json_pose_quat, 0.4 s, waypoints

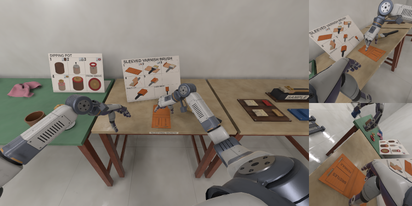R 576 -370 48, 22 -13 -97, 56 83 2, 64, tips 16 -6 125, 16 102 125, 6 43 75, -10 40 66, -21 39 60. L 560 -107 113, -25 -21 -94, -57 82 -3, 88, tips 15 4 124, 21 -99 126, 4 -98 125, -12 -99 122, -28 -99 105. Camera 123 -42 585, 66 -38 -64, -50 -87 0
{"right": {"position": [0.576, -0.370, 0.048], "rotation": [0.127, 0.293, 0.947, -0.030], "gripper": 0.064, "thumb": [0.016, -0.006, 0.125], "index": [0.016, 0.102, 0.125], "middle": [0.006, 0.043, 0.075], "ring": [-0.010, 0.040, 0.066], "little": [-0.021, 0.039, 0.060]}, "left": {"position": [0.560, -0.107, 0.113], "rotation": [0.153, 0.294, -0.941, 0.065], "gripper": 0.088, "thumb": [0.015, 0.004, 0.124], "index": [0.021, -0.099, 0.126], "middle": [0.004, -0.098, 0.125], "ring": [-0.012, -0.099, 0.122], "little": [-0.028, -0.099, 0.105]}}

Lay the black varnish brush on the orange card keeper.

{"right": {"position": [0.563, -0.416, 0.049], "rotation": [0.065, 0.500, 0.863, -0.026], "gripper": 0.066, "thumb": [0.015, -0.008, 0.124], "index": [0.016, 0.103, 0.125], "middle": [0.007, 0.044, 0.075]}, "left": {"position": [0.561, -0.107, 0.112], "index": [0.021, -0.098, 0.126], "ring": [-0.013, -0.099, 0.122], "little": [-0.028, -0.098, 0.105]}}
